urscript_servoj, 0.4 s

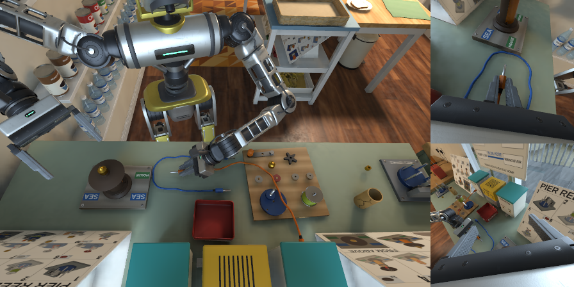R joints 35 124 -28 134 140 -27 153, 382 -282 328, 67 47 -57, 57 -82 0, 110. L joints 43 29 -67 106 -100 57 -41, 346 -59 40, -12 -74 -66, -99 16 0, 15. Torso joints 455. Base. Camera 691 -63 742, -51 18 -84, 29 96 3
servoj([0.6184, 2.1642, -0.4869, 2.3326, 2.4430, -0.4790, 2.6763]) # right
rq_move(0) # right
servoj([0.7427, 0.5078, -1.1621, 1.8497, -1.7483, 0.9936, -0.7084]) # left
rq_move(221) # left
set_torso([0.455])
set_base([0.000, 0.000, 0.0000])

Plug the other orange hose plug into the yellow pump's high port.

servoj([0.6178, 2.1641, -0.4853, 2.3318, 2.4433, -0.4799, 2.6770]) # right
servoj([0.7679, 0.5355, -1.0848, 2.0671, -2.0829, 1.0459, -0.1212]) # left
rq_move(255) # left
set_base([0.000, 0.000, -0.0002])
